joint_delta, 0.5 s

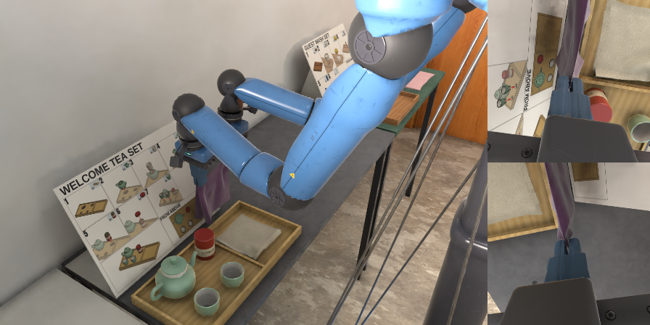R joints -21 23 83 3 -104 -68, 545 -24 183, 2 6 -100, 100 -1 2, 3. L joints -10 18 90 9 -105 -78, 543 104 181, 3 -15 -99, -100 0 -3, 3. Torso joints 806. Base. Camera -105 859 863, 47 -70 -54, -83 -56 1

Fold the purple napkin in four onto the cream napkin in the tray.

R457371633452583524501 L476367626475599509502 B500500500
